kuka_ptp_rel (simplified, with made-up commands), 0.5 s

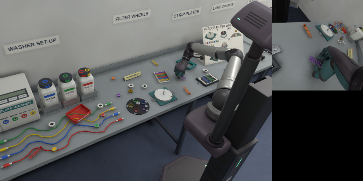R joints 55 78 64 63 -32 88 -115, 538 -168 5, 0 0 -100, -36 93 0, 13, tips 18 27 107, 17 67 108, 7 43 74, -10 41 66, -22 39 60. Torso joints 641. Base. Camera -414 889 1007, 63 -44 -64, -53 -85 6

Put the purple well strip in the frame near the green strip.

GRIP(3.4)
SET_thumb({thumb_x 0.1, thumb_y 5.9, thumb_z -0.2})
SET_index({index_x 0.8, index_y -9.1, index_z 0.1})
